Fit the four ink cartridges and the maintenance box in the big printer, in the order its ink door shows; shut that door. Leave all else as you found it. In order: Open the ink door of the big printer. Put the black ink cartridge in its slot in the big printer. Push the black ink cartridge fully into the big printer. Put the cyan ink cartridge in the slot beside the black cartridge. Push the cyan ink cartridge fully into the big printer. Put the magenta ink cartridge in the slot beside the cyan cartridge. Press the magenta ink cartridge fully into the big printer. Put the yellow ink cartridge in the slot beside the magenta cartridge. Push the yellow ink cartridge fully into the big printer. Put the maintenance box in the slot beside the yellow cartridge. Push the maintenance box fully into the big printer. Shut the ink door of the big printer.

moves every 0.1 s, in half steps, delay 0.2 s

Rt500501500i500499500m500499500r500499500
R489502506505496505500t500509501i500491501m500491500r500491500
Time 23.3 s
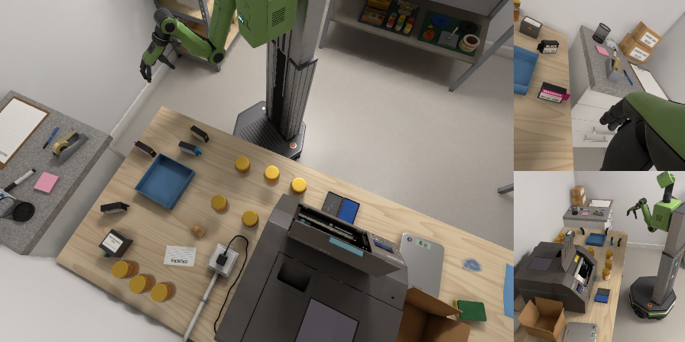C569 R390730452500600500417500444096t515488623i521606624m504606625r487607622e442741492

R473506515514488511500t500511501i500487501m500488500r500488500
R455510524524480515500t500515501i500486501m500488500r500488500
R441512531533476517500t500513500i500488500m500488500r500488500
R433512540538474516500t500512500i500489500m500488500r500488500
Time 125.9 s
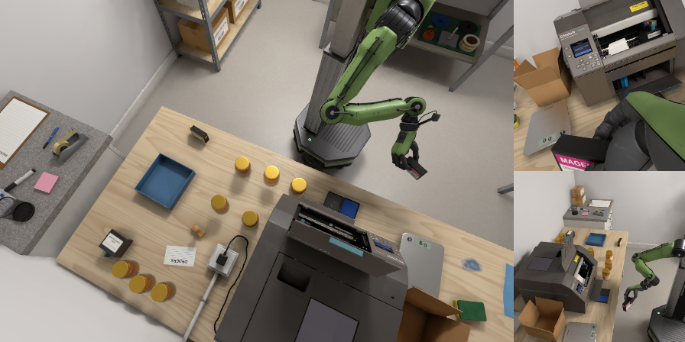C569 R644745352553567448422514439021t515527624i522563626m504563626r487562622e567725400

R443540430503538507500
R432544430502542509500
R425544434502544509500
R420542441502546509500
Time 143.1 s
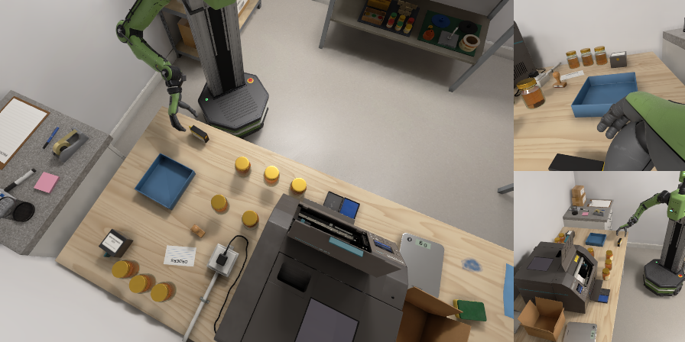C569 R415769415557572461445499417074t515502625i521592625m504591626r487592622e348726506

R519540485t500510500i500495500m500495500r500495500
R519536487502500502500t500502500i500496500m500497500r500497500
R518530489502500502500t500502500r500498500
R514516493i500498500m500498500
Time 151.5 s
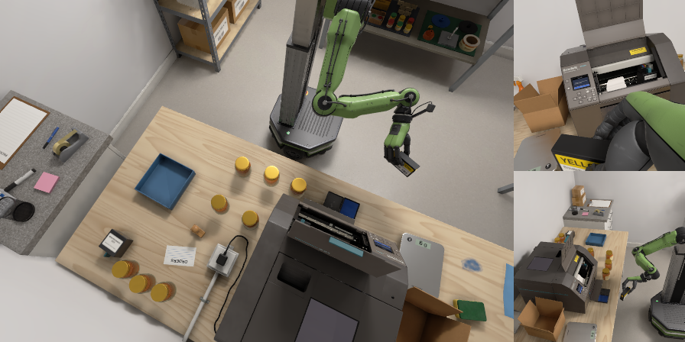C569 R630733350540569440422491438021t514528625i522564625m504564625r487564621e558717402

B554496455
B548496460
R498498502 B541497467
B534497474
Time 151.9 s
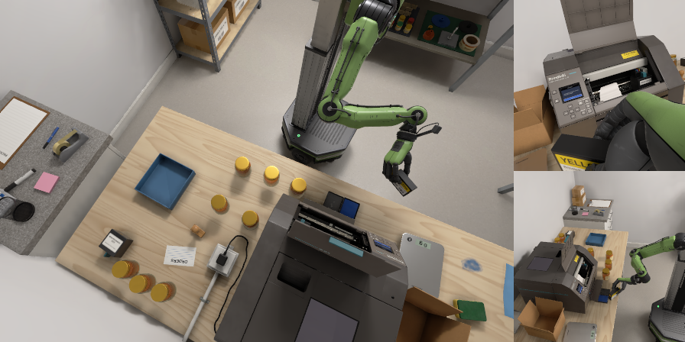C569 R625734331529569434413491452021t515528625i522564625m504564625r487564621e563717394

R500498502 B526498482
R502496502 B517498490
B509498497
Rt503532488r501496499
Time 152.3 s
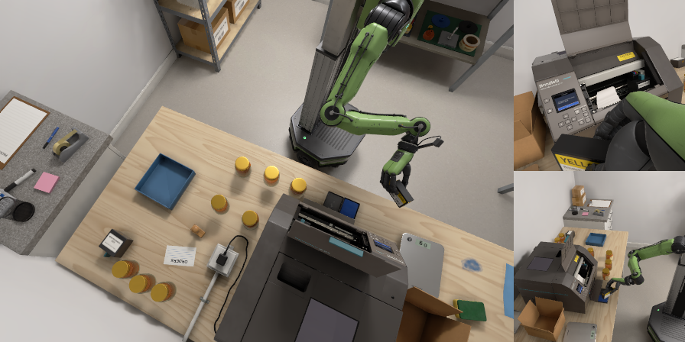C569 R622734323525569432410491458021t515528625i522564625m504564625r487564621e565717392

hold
hold
R500500500
hold
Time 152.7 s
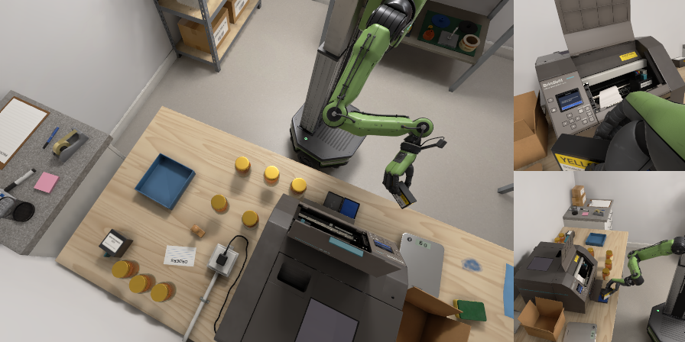C569 R624733323525569432410491458021t515528625i522564625m504564625r488564622e567718390

hold
hold
hold
hold
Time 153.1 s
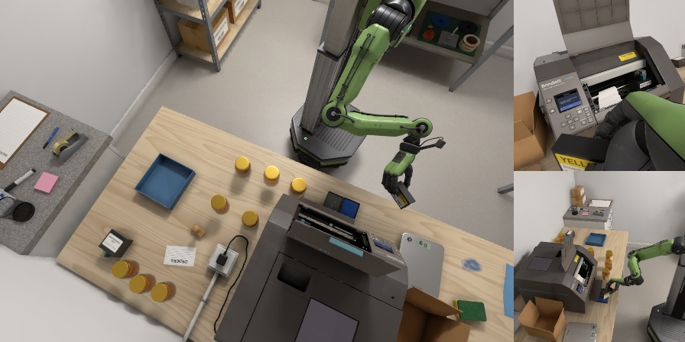C569 R623733323525569432410491458021t515528625i522564625m504564625r488564622e566718390

R498502500500502500500 B500500500
R481518492502512498500
R461538482505524497500
R443554477505534495500
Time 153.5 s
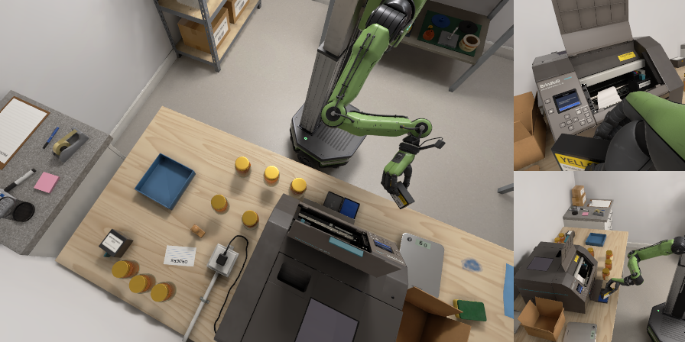C569 R622734322524569432409492460021t515528625i522564625m504564625r488564622e566718390

R433564479505540495500
R426568483507542497500
R422570491507544497500
R421568499504544499500
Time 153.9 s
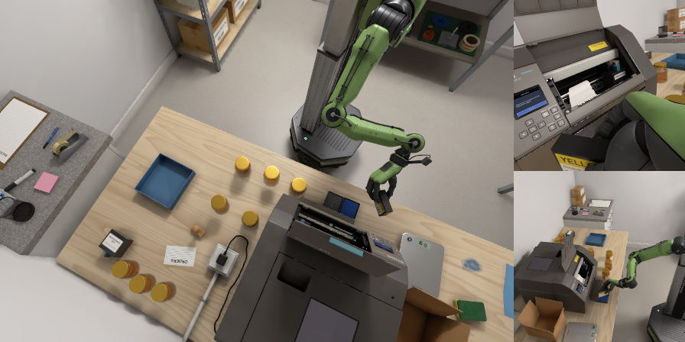C569 R606749317506572431401497488021t515528625i522564625m504564625r488564622e568722393

R421568507504544501500
R422564513504542503500
R426562516503540505500
R431554517503536505500
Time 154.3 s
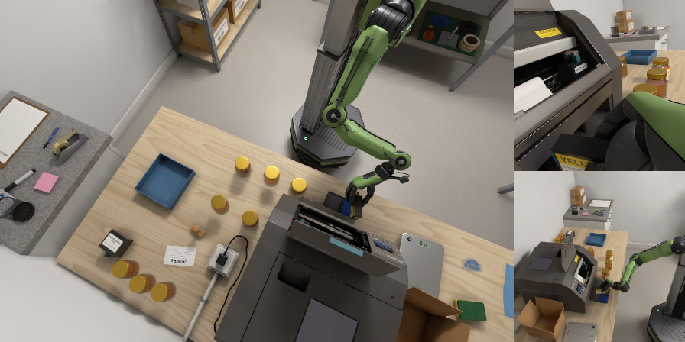C569 R588764318484574435402497521021t515528625i522564625m504564625r488564622e570726395

R442546515501530504500t503532487r500496498
R455532501502520502500
R467522489504510501500
R484510491
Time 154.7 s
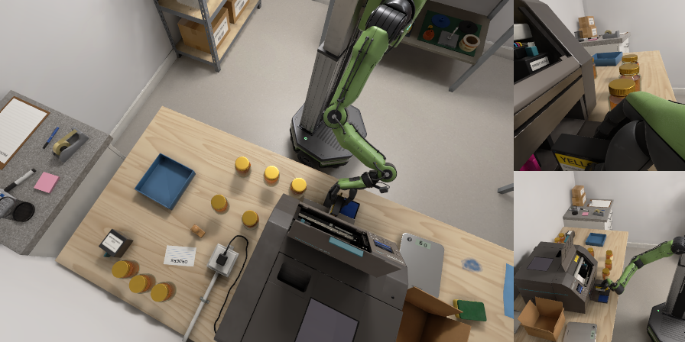C569 R575774320468574441409493542021t515528625i522564625m504564625r488564621e572728396

hold
hold
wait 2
R491502484495502497500
R484504466493504495500
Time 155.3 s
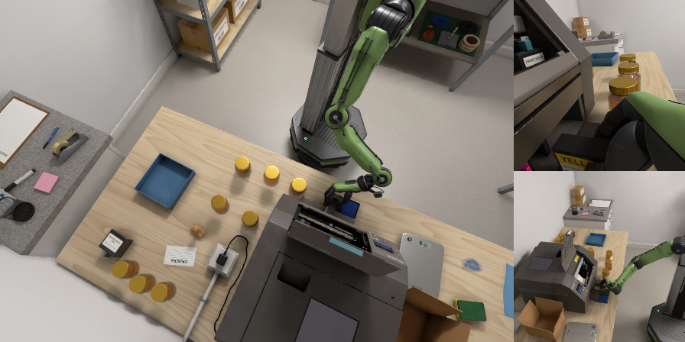C569 R573775319467575443410493543021t516528624i522564625m504564625r488564621e573728395

R481502462495502495500
R481500464498496498500r500497499
R483498470500494498500
R486498477500494498500
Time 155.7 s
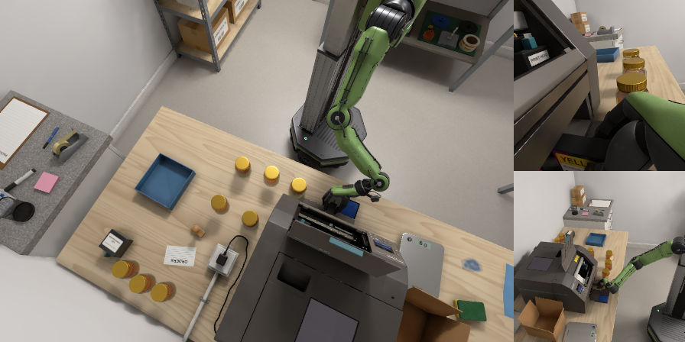C569 R569776312468574441410497544021t516528624i522564625m504564625r488564621e575727393

R489498482
R491498486500496500500
R494498491
hold
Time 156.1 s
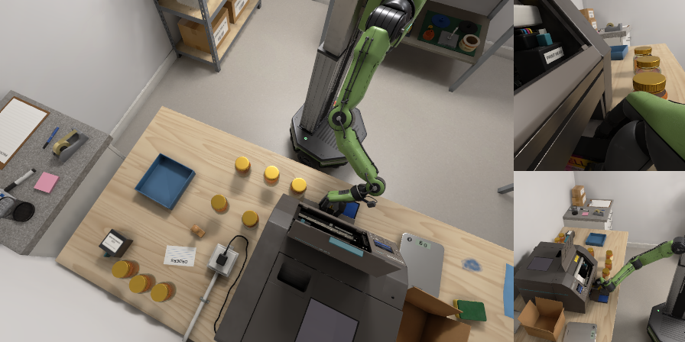C569 R567776308471575440409498541021t516528624i522564625m504564625r488564621e576726391

hold
hold
Rt501517495i499490497m500496498r500499500
Rt500501500i500499500m500499500r500499500
Rt500498500i500501500m500501500r500501500
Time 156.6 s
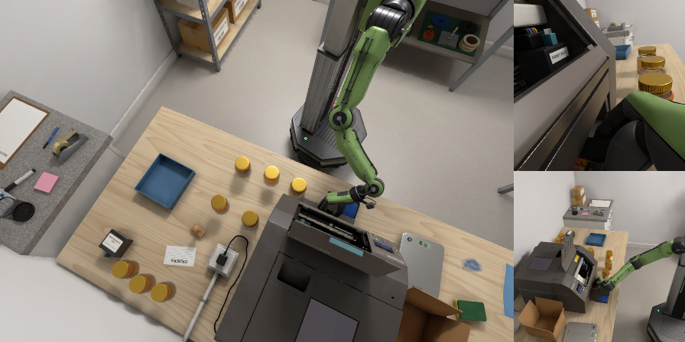C569 R566776307472575440408498540021t516528624i522564626m504564625r487564621e576725391

Rt500498500i500503500m500503500r500503500
Rt500498500i500504500m500504500r500505500
Rt500494500i500508500m500508500r500508500
Rt500490500i500510500m500511500r500511500
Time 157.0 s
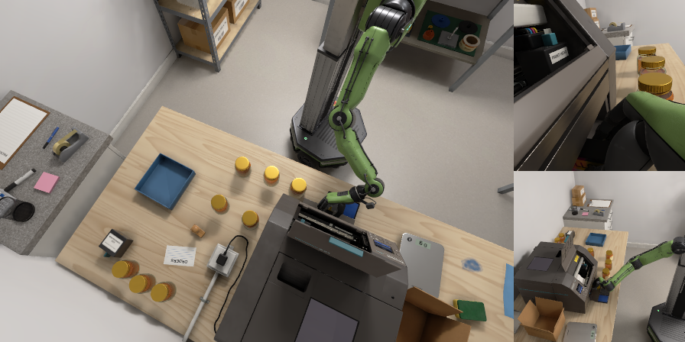C569 R566776307472575440408498540026t515525625i521567626m504566626r487566621e576725391

Rt500492500
Rt500496500
Rm500501500
hold
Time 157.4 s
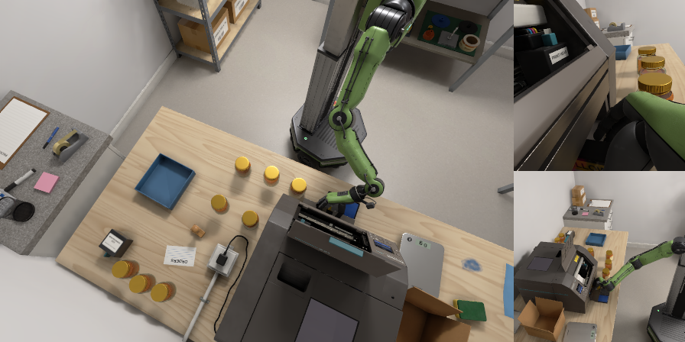C569 R566776307472575440408498540046t515516625i521577626m504577626r487577621e576725391

hold
R507500514500500502500
R519502536497500504500
R528506552497500504500
R532508555500498502500
R534512545500496500500
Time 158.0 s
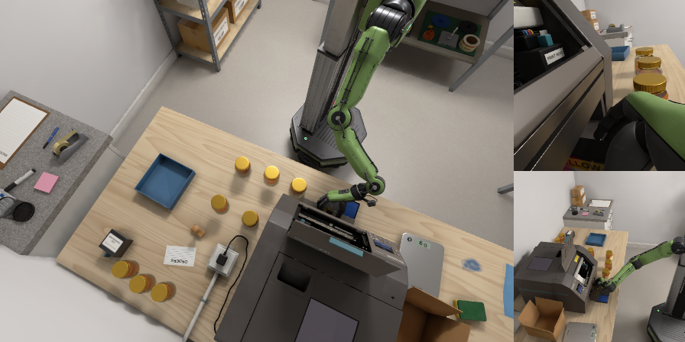C569 R568777312471573439408496540046t515516625i521577626m504578626r487578621e573727394

R534516535503494496500
R532514523503494495500
R531506508501494494500
R527500499501494494500
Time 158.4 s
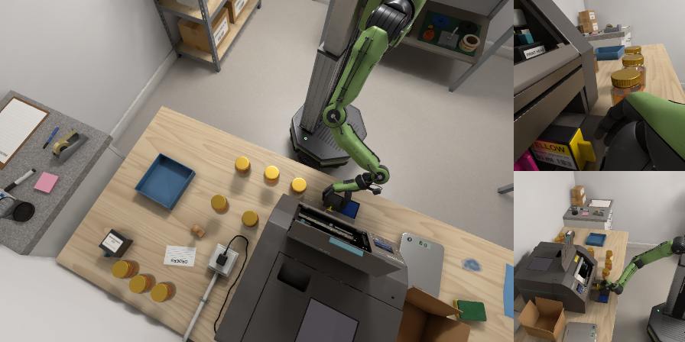C569 R576779321473574438407497537046t515516625i521577626m504578626r487578621e571730398

R518500493501496496500
R508500489500496498500
R499500485
R490498478
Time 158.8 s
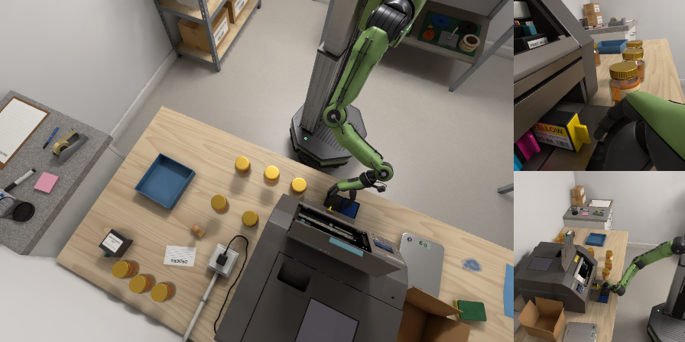C569 R580780320478575438406500533046t515516625i521577626m504578626r487578621e572731398

R484498468498498500500
R478500459
R475500452500496498500
R476498455
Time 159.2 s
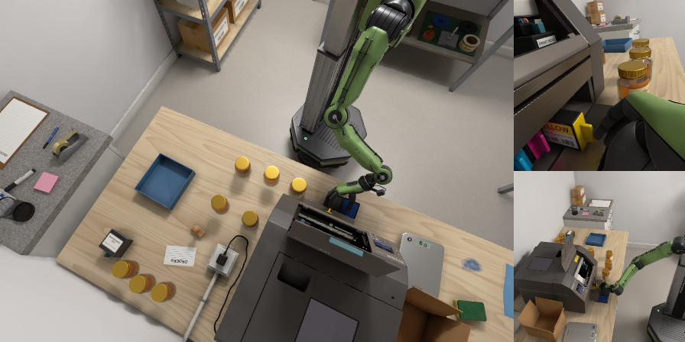C569 R578780315480575437405501532046t515516625i521577626m504578626r487578621e573729396

R483498464498498498500
R487498473498498498500
R488498479
R491498482500500498500
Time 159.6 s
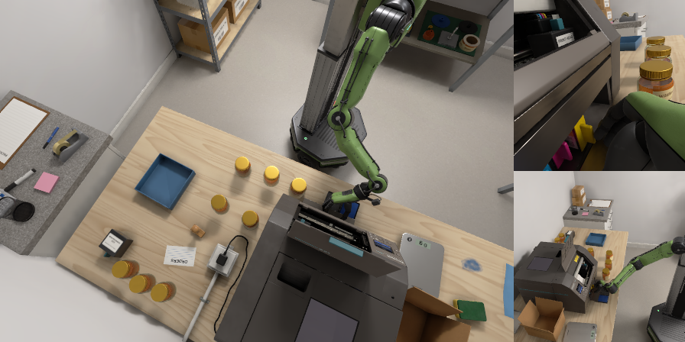C569 R574780306482575437405502530046t515516625i521577626m504578626r487578621e576727392

R491500482498500498500
R494500487
hold
R497500493500498500500
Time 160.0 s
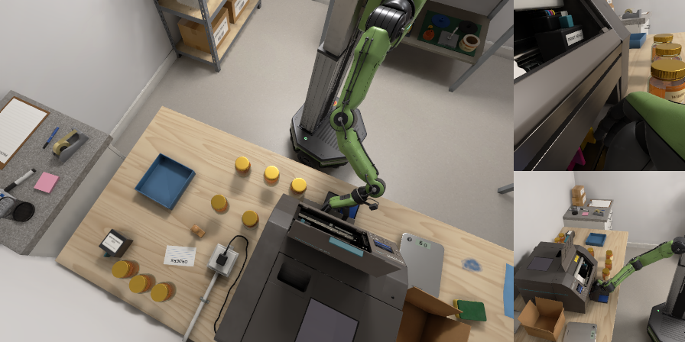C569 R572779302483576437405504530046t515516625i520576625m504578626r487578621e578726391

Ri502502500
Ri502503500
R505496507500500502500t500493500i502511500m500507500r500508500
R518488534499502506500t500484500i503522500m500516500r500516500
R528472556502504511500t500477500i501527499m500523500r500523500
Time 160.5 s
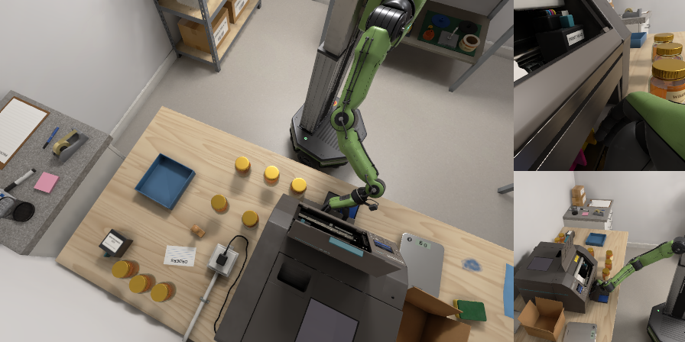C569 R572779302483576437405504530046t515516625i520577625m504578626r487578621e578726391

R528448567503504515500t500478498i500520498m501522499r500522500
R510434561508498522500i499509499
R482438548516488532500r500506500
R459458535523480537500m500502500
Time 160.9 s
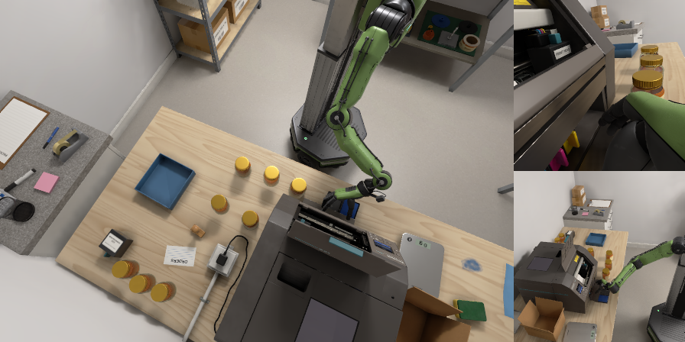C569 R576771314475575438405495532096t515491624i522606624m504603625r487604622e571726394

R446482528529478538500
R442502527532478535500
R439516529534480535500
R439520531534480533500
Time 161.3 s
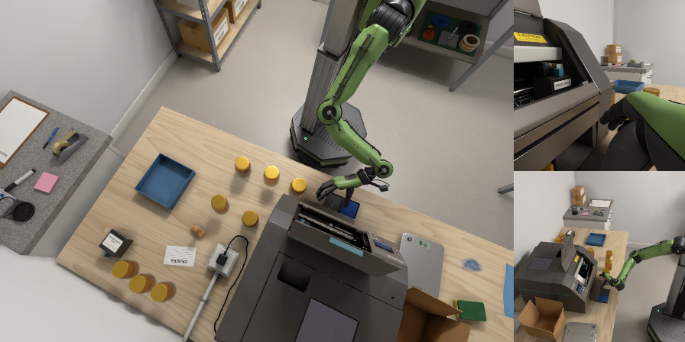C569 R569764321464576446407469517096t515488623i521606624m504607625r487607622e562720395

R439520531536480534500
R441516529535482531500
R448512526529486526500
R459508520524490521500
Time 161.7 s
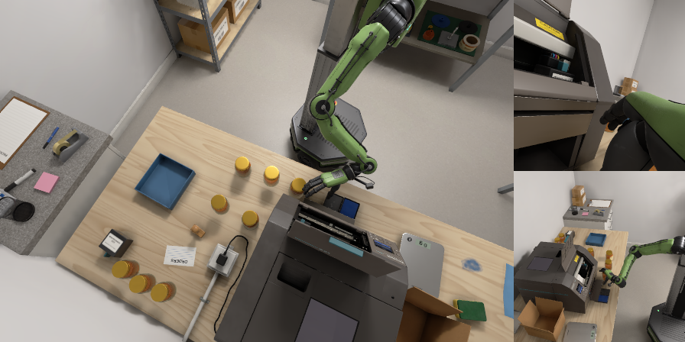C569 R553768328451578462419443488096t515487623i521606624m504607625r487607622e552713399

R468506518521492516500
R479504512514494511500
hold
R500498502
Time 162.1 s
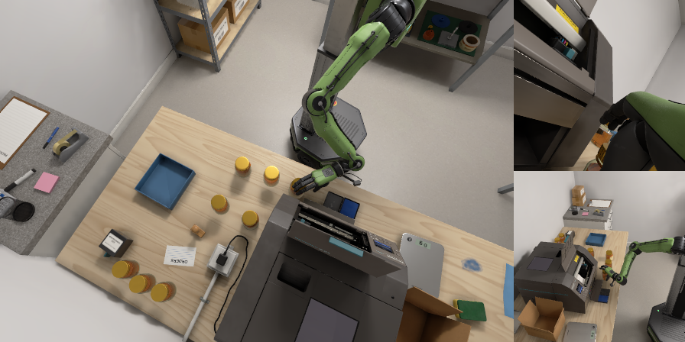C569 R545770333442576470429435473096t515487623i521606624m504607625r487607622e549710400

R500498500500500500500
R500500500
R495506503500504500500
R487514506498512498500
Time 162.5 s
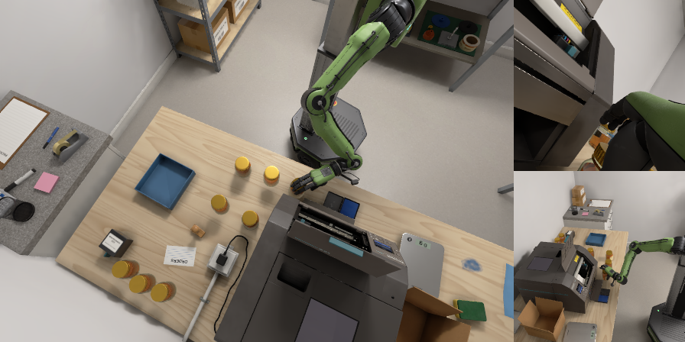C569 R544770333441575471431434470096t515487623i521606624m504607625r487607622e548710400

R480520506497516495500
R482520507499516496500
R484514507500512498500
R485508505500508502500
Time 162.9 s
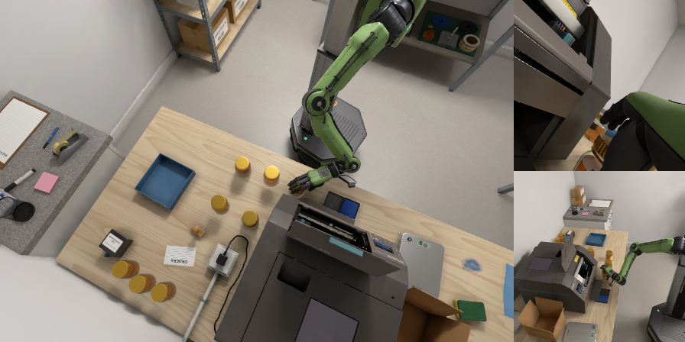C569 R541774335440576476427435477096t515487623i521606624m504607625r487607622e549713401

R485500503
R485498503499504504500
R483498503501504504500
R483500505501504504500t499503501
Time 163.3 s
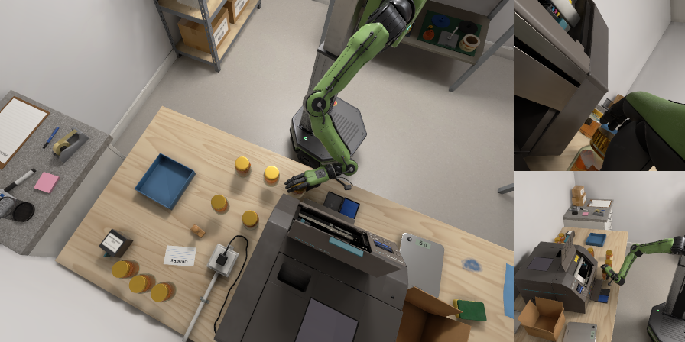C569 R537775336438576479427435481096t516486623i521606624m504607625r487607622e550715402

R481500504499504504500
R479498504499504504500t498505502
R481498504501504504500t498507502
hold
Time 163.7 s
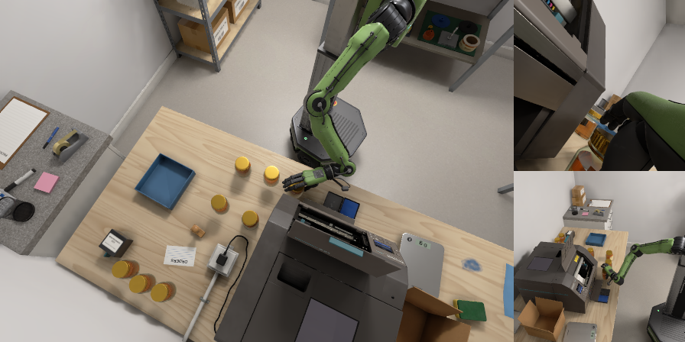C569 R534775336436574481427433484096t516485622i521606624m504607625r487607622e550716402

Rt498505501
hold
hold
hold
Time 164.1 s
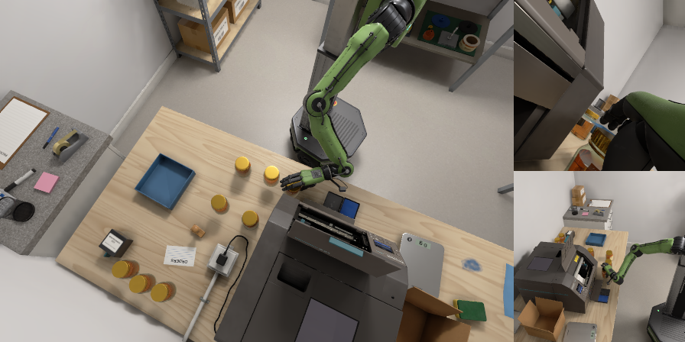C569 R533775337435574482428432484096t515489623i521606624m504607625r487607622e550716402

Rt499502501
hold
hold
Rt500501500
R500498500500498500500
